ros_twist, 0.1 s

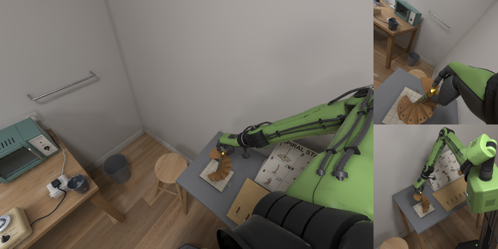R 397 -394 242, 1 0 -100, 95 31 1, 8, tips 9 31 125, 21 63 125, 7 45 69, -11 42 62. Base. Head -29 46. Camera 122 -39 859, 61 -33 -72, -48 -88 0

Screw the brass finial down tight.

twist: {linear: {x: 0.000, y: 0.000, z: 0.000}, angular: {x: 0.00, y: 0.00, z: 0.00}}
gripper: {position: 0.000}
thumb: {thumb_x: 0.009, thumb_y: 0.004, thumb_z: -0.004}
index: {index_x: -0.016, index_y: 0.001, index_z: 0.000}
middle: {middle_x: 0.000, middle_y: 0.000, middle_z: 0.000}
ring: {ring_x: 0.000, ring_y: 0.000, ring_z: 0.000}
cmd_vel: {linear: {x: 0.000, y: 0.000}, angular: {z: 0.00}}
head: {pan: 0.00, tilt: 0.00}
